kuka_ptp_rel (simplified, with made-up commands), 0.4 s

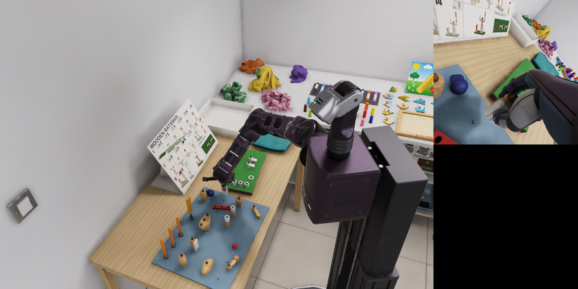R joints 49 63 -97 85 44 -75 147, 353 -456 86, 0 0 -100, -23 -97 0, 22, tips 13 23 104, 20 57 105, 6 58 105, -8 34 49, -18 34 44. Torso joints 792. Base. Camera 392 758 1335, -1 -77 -63, -99 8 -8

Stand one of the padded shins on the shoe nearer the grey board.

PTP_REL {A1 -0.62, A2 10.12, A3 -1.74, A4 8.63, A5 -9.62, A6 8.15, A7 -8.54}
GRIP(7.2)
SET_ring({ring_x -0.4, ring_y 0.9, ring_z -1.1})
SET_little({little_x -0.2, little_y 0.9, little_z -1.0})
